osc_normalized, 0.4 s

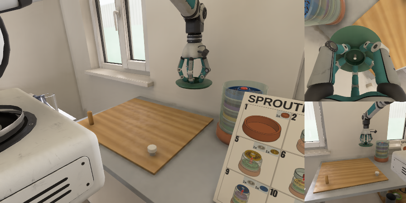R 766 128 226, 1 0 -100, 0 100 0, 52, tips 0 -34 146, 31 -10 146, 20 27 146, -20 27 146, -33 -10 146. Base. Camera 81 -272 434, 67 64 -36, 67 -74 -6

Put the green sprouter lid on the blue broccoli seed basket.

[-0.064, -0.411, 0.406, 0.000, 0.000, 0.000, 0.53, 0.000, 0.000, 0.000, 0.000, 0.000, 0.000, 0.000, 0.000, 0.000, 0.000, 0.000, 0.000, 0.000, 0.000, 0.000, 0.000, 0.000, 0.000]
